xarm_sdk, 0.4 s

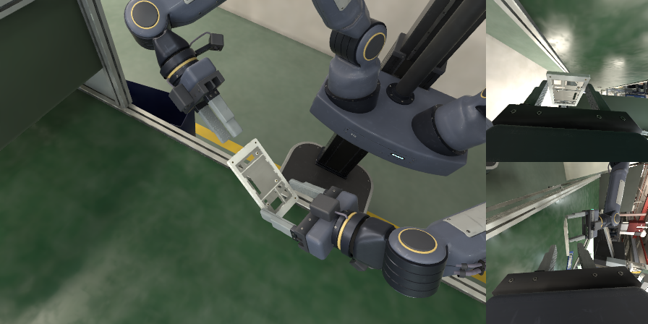R 532 -332 1088, 23 85 -47, 12 45 88, 41. L 569 -191 1024, -22 -82 -53, 97 -26 0, 75. Camera 810 -210 1503, -49 -15 -86, -47 88 12
right.set_servo_cartesian([531.6, -331.5, 1088.1, 118.0, 0.1, 165.0])
right.set_gripper_position(314)
left.set_servo_cartesian([569.1, -190.6, 1024.4, -179.9, 58.0, 75.0])
left.set_gripper_position(579)

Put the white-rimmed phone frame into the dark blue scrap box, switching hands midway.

right.set_servo_cartesian([541.0, -294.1, 1068.4, 118.1, -0.5, 165.1])
left.set_servo_cartesian([569.1, -190.1, 1024.5, -179.9, 58.1, 75.0])
left.set_gripper_position(502)
